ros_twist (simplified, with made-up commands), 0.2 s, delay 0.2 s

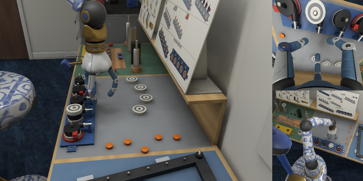R 459 -42 90, -1 -1 -100, 33 94 -1, 58, tips 0 -37 146, 32 19 146, -32 18 146. Base. Camera 490 -719 479, 12 86 -49, 99 -13 1

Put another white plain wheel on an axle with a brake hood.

twist: {linear: {x: 0.205, y: 0.110, z: -0.057}, angular: {x: -0.01, y: 0.01, z: 0.56}}
gripper: {position: 0.058}
thumb: {thumb_x: 0.000, thumb_y: 0.000, thumb_z: 0.000}
index: {index_x: 0.000, index_y: 0.000, index_z: 0.000}
middle: {middle_x: 0.000, middle_y: 0.000, middle_z: 0.000}
cmd_vel: {linear: {x: 0.000, y: 0.000}, angular: {z: 0.00}}
